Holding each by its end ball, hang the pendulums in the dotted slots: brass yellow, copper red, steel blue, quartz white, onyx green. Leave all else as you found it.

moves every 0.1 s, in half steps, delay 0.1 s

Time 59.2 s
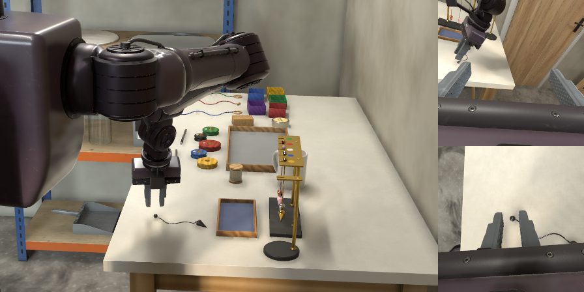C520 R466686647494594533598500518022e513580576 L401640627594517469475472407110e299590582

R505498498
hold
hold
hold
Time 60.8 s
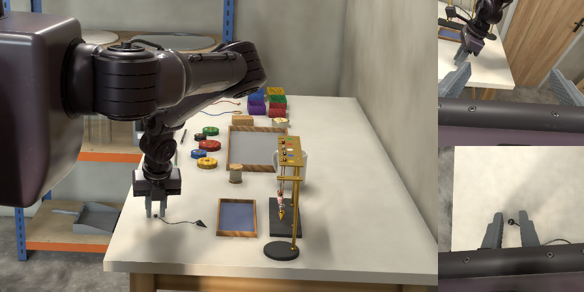C520 R466693647494594534598500518022e512584577 L401640627594517469475472407110e299590582

hold
hold
hold
R501498498500500500497
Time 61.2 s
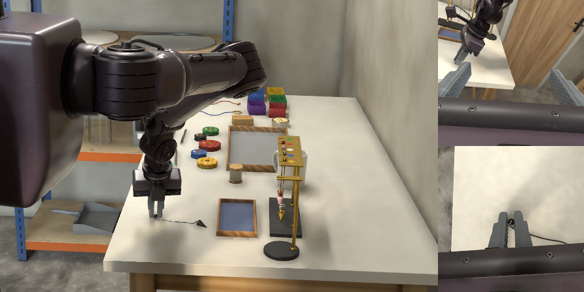C520 R466693647494594534598500518009e512584577 L401640627594517469475472407110e299590582

hold
hold
R504488497
R509476496
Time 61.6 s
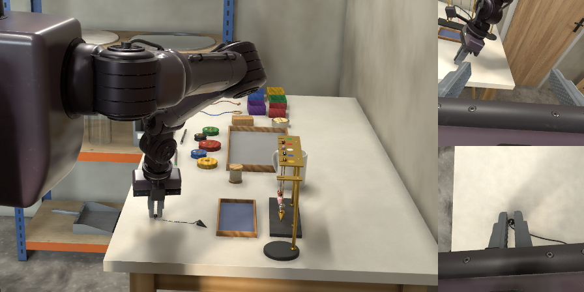C520 R466693647494594534598500518009e512584577 L401640627594517469475472407110e299590582

R523454490500502500500
R540436485500504500500
R555422481500508500500
R566418478500512500500
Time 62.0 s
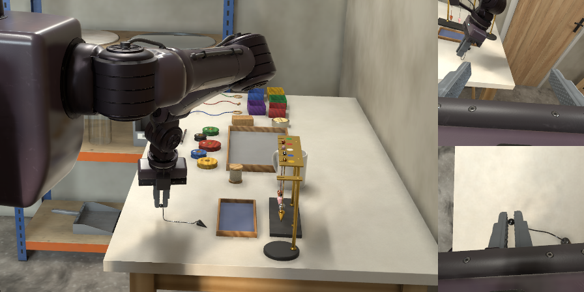C520 R471684645495594534599499517009e517579573 L401640627594517469475472407110e299590582

R568418477502516501500
R569416480502518501500e536458453
R566416485500520500500
R558418492501522498500
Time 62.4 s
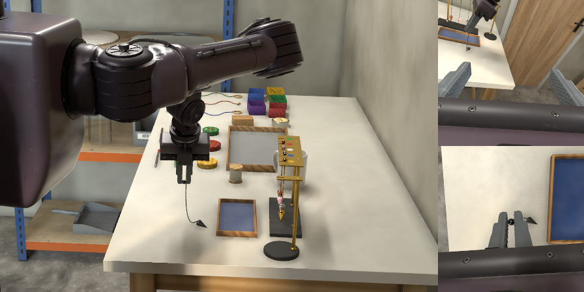C520 R486665641498593536600500505009e528569561 L401640627594517469475472407110e299590582

R551424506501522498500
R548436520500522500500
R550456533502522501500
R555476542503522499500
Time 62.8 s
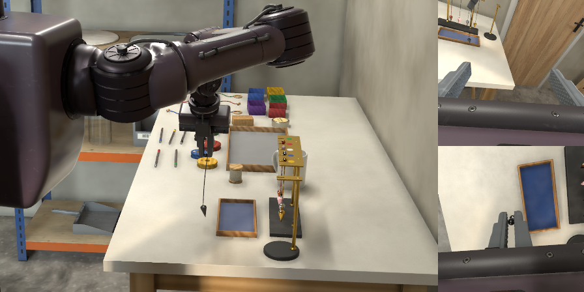C520 R498649642504593536599500489009e531564555 L401640627594517469475472407110e299590582

R565488552501520498500
R575496559501520498500
R580498562503522499500
R579498561503522499500
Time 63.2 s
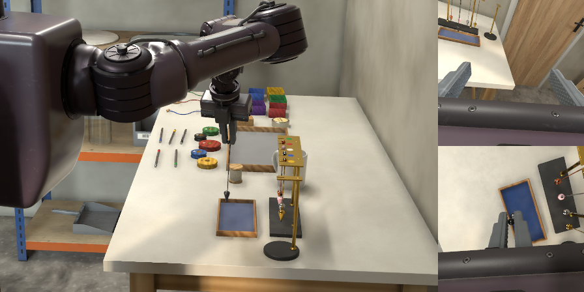C520 R512646654510593536596500473009e527563560 L401640627594517469475472407110e299590582

R571498558503518499500
R564498549503516499500
R553498541503512499500
R542498531503508499500
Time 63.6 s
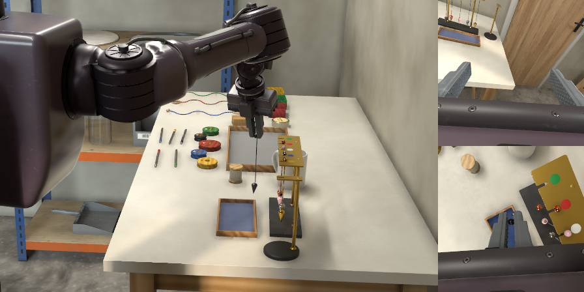C520 R528646667515592535591500459009e520566569 L401640627594517469475472407110e299590582

R530498520501504498500
R519498515
R508498506
hold
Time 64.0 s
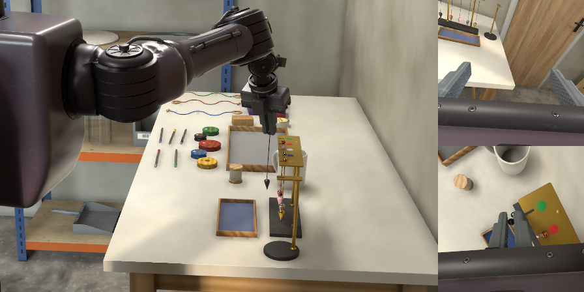C520 R535646673517592535590500456009e513568575 L401640627594517469475472407110e299590582

hold
hold
hold
R498498495
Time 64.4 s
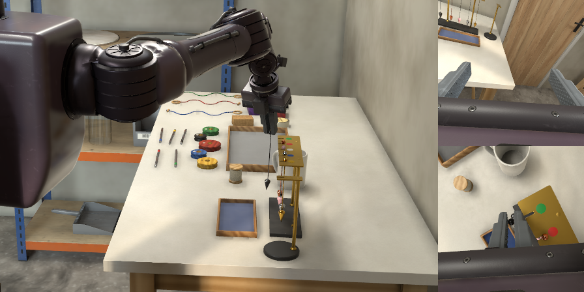C520 R535646673517592535590500456009e513569576 L401640627594517469475472407110e299590582

R499498493
R499498493
hold
hold
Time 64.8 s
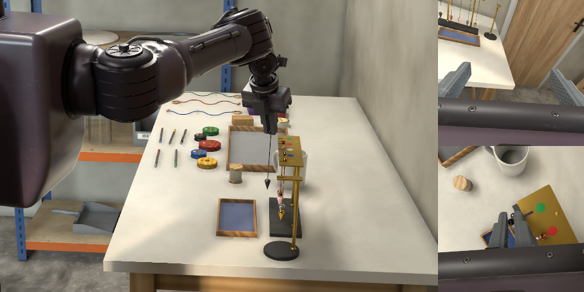C520 R535646673517592535590500456009e513568575 L401640627594517469475472407110e299590582

R505502496
R512506495
R518506496
R520502497
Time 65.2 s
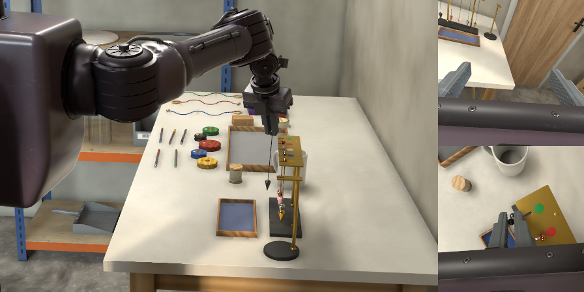C520 R537647673517592535590500456009e513569575 L401640627594517469475472407110e299590582

R518500496
R517500493
R515500492
R514500494
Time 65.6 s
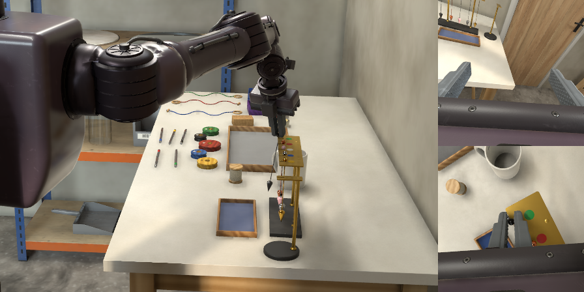C520 R541647673517592535590500456009e513570576 L401640627594517469475472407110e299590582

R509500496
R503500495500500500513
R500500496
hold
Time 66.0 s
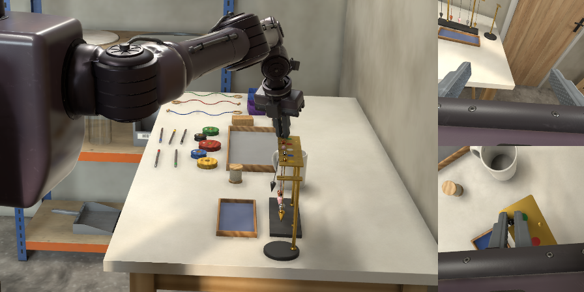C520 R543648673517592535590500456009e512571576 L401640627594517469475472407110e299590582

hold
hold
hold
hold
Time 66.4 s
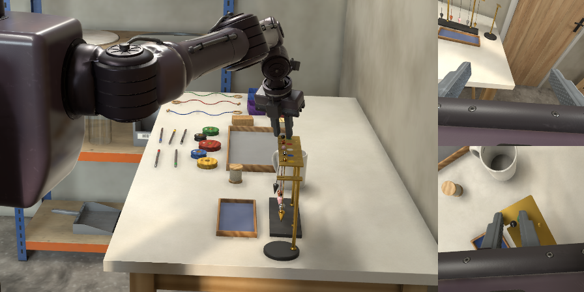C520 R543648673517592535590500456022e512571577 L401640627594517469475472407110e299590582

hold
hold
hold
R497498494
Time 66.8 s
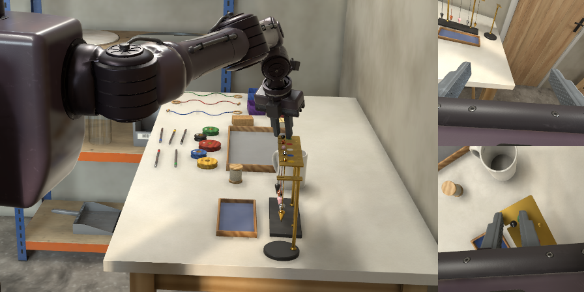C520 R543648673517592535590500456022e512571577 L401640627594517469475472407110e299590582

hold
hold
hold
R499478493
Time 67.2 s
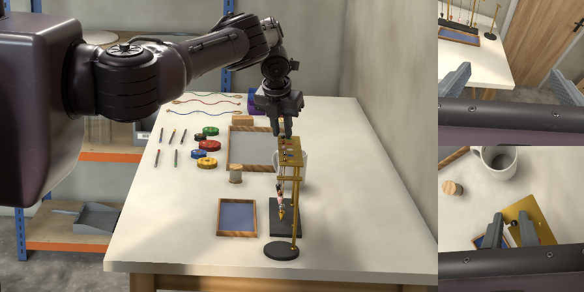C520 R543648673517592535590500456022e512571576 L401640627594517469475472407110e299590582

R496454491
R480432483
R464420474500500500540e518450473
R447426463500500500540e524452467
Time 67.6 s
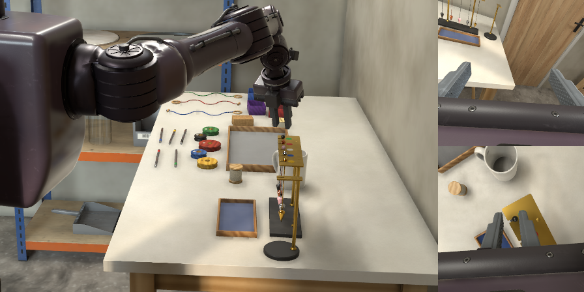C520 R541639672517592535590500456022e514566574 L402640628594517469475472407110e299590582

R438444459500500500540e521462468
R450464467500500500540
R468480479500500500540
R485492490499500502528
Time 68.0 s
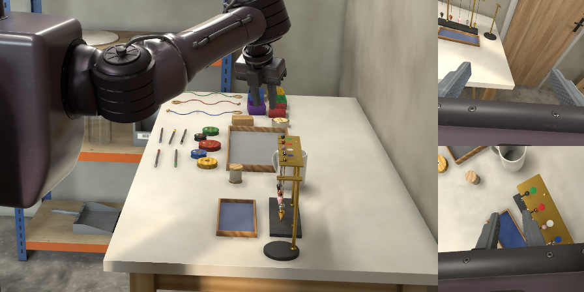C520 R530626665518592536590500456038e520556566 L401640627594517469475472407110e299590582

R496498495
hold
hold
hold
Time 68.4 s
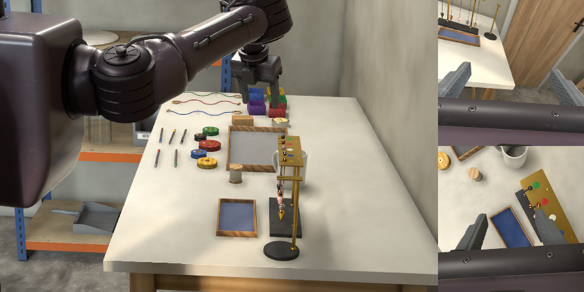C520 R528625664517592535590500456066e521556565 L402640628594517469475472407110e299590582

R500498496
hold
hold
hold
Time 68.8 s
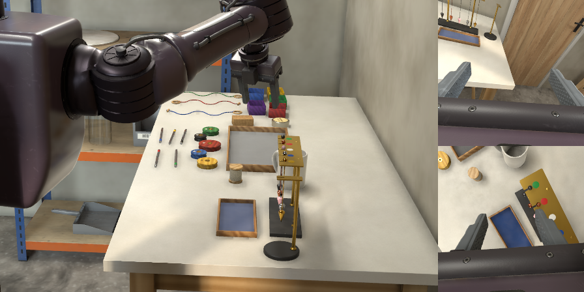C520 R528625664517592535590500456066e521556565 L401640627594517469475472407110e299590582

hold
hold
R500498500
hold
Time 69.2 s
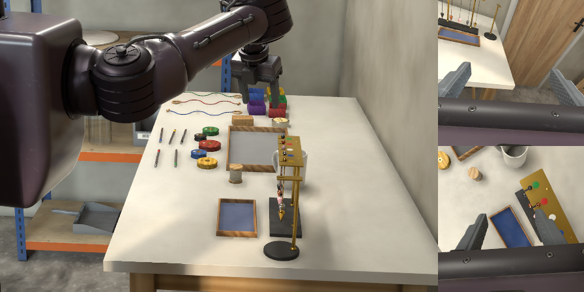C520 R528625664517592535590500456066e521556565 L401640627594517469475472407110e299590582

hold
hold
hold
hold
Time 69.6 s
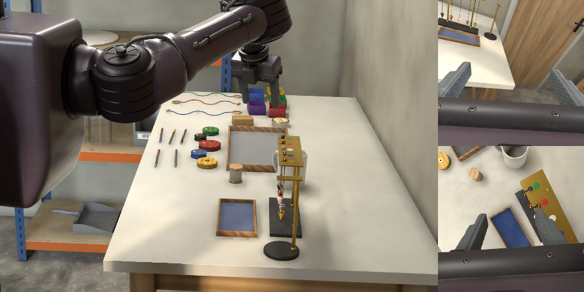C520 R528625664517592535590500456066e521556565 L401640627594517469475472407110e299590582

hold
hold
hold
hold
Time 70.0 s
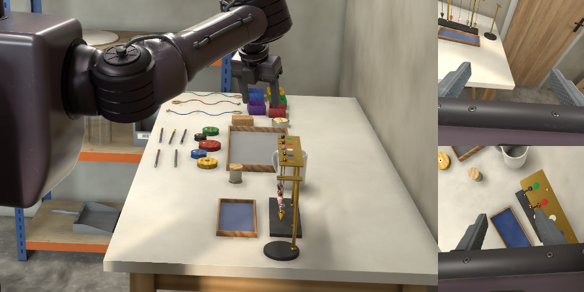C520 R528625664517592535590500456066e521556565 L401640627594517469475472407110e299590582

hold
hold
hold
hold
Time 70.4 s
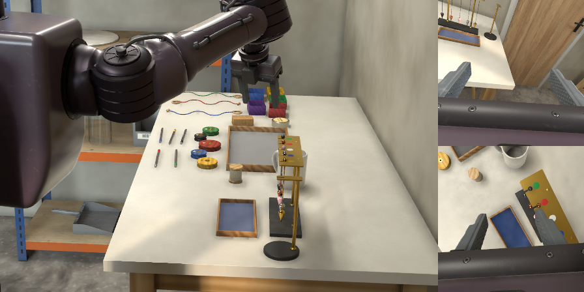C520 R528625664517592535590500456066e521556565 L401640627594517469475472407110e299590582

hold
hold
hold
hold
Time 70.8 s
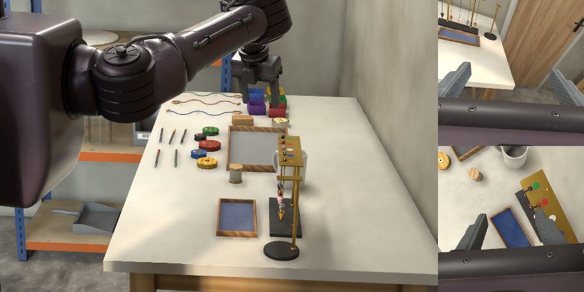C520 R528625664517592535590500456066e521556565 L401640627594517469475472407110e299590582

hold
hold
hold
hold
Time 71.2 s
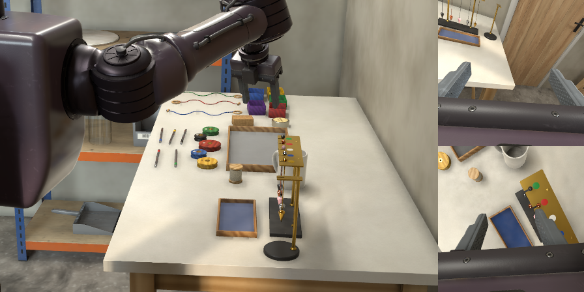C520 R528625664517592535590500456066e521556565 L401640627594517469475472407110e299590582

hold
hold
hold
hold
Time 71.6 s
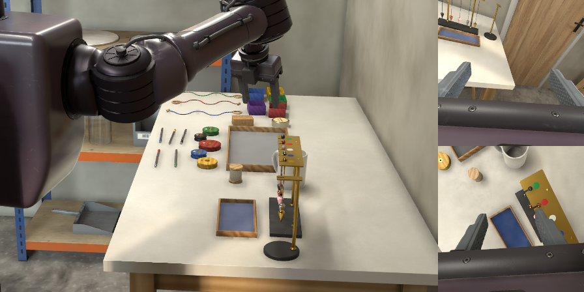C520 R528625664517592535590500456066e521556565 L401640627594517469475472407110e299590582

hold
hold
hold
hold
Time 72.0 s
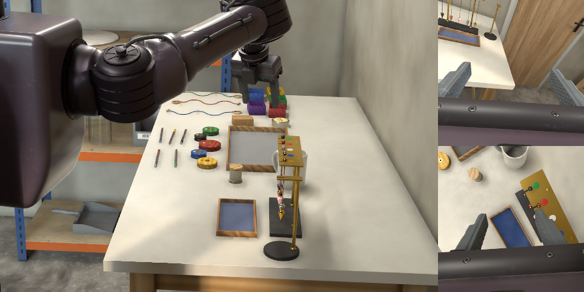C520 R528625664517592535590500456066e521556565 L401640627594517469475472407110e299590582

hold
hold
hold
hold
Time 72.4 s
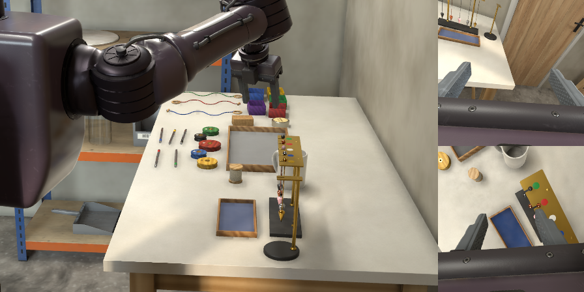C520 R528625664517592535590500456066e521556565 L401640627594517469475472407110e299590582

hold
hold
hold
hold
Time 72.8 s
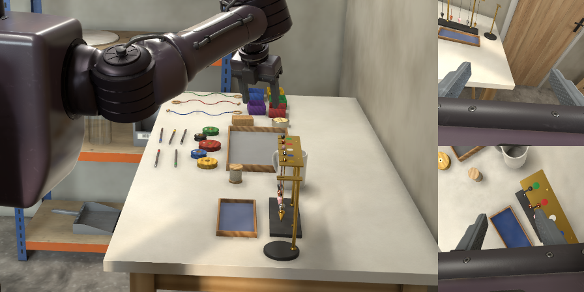C520 R528625664517592535590500456066e521556565 L401640627594517469475472407110e299590582

hold
hold
hold
hold
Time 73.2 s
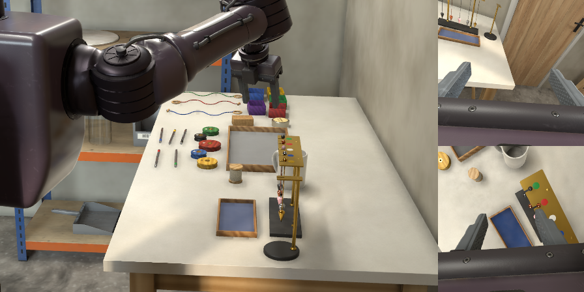C520 R528625664517592535590500456066e521556565 L401640627594517469475472407110e299590582

hold
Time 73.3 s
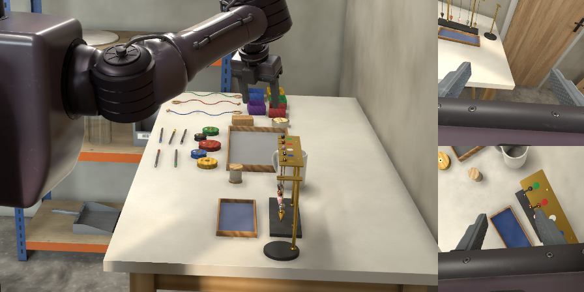C520 R528625664517592535590500456066e521556565 L401640627594517469475472407110e299590582

hold
hold
hold
hold
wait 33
done
